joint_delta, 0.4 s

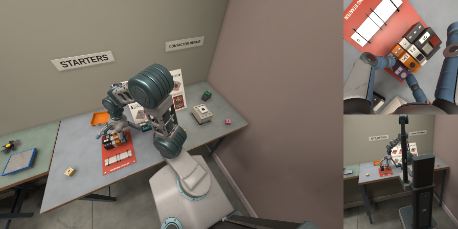R joints -16 -17 5 128 -13 38 43, 458 280 78, 2 22 -97, 100 -2 2, 39, tips 0 -29 157, 117 0 144, 0 29 157, -116 0 145. Torso joints 590. Base. Camera 10 133 697, 58 -25 -78, -40 -92 0

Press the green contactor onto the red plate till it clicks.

R538506395542512568547510t500494500i506500495m500505500r492500493 B500500500
